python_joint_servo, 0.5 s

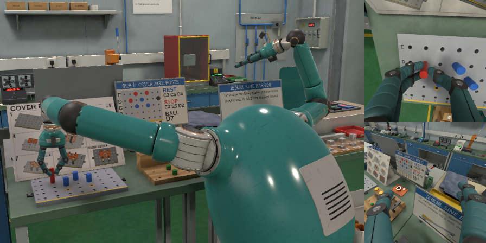R joints 31 89 70 113 96 -96 102, 405 -424 403, 88 21 -42, 28 -96 11, 126, tips 0 -75 146, 12 74 147, -12 74 147. L joints 123 67 -96 62 -75 86 -90, 641 360 64, 2 6 -100, -33 -94 -7, 7, tips 0 13 145, 12 -11 147, -12 -11 147. Torso joints 378. Base. Camera -642 956 547, 70 -67 -23, -70 -72 -1
right.servo_j([0.548, 1.551, 1.223, 1.974, 1.670, -1.684, 1.788])
right.gripper.move(0.126)
right.move_thumb(0.000, -0.075, 0.146)
right.move_index(0.012, 0.074, 0.147)
right.move_middle(-0.012, 0.074, 0.147)
left.servo_j([2.141, 1.174, -1.677, 1.080, -1.309, 1.505, -1.572])
left.gripper.move(0.007)
left.move_thumb(0.000, 0.013, 0.145)
left.move_index(0.012, -0.011, 0.147)
left.move_middle(-0.012, -0.011, 0.147)
torso.move(0.378)
base.move(0.000, 0.000, 0.000)

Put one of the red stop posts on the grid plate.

left.servo_j([2.134, 1.173, -1.676, 1.082, -1.311, 1.498, -1.571])
left.gripper.move(0.014)
left.move_thumb(0.000, 0.017, 0.145)
left.move_index(0.012, -0.015, 0.147)
left.move_middle(-0.012, -0.015, 0.147)
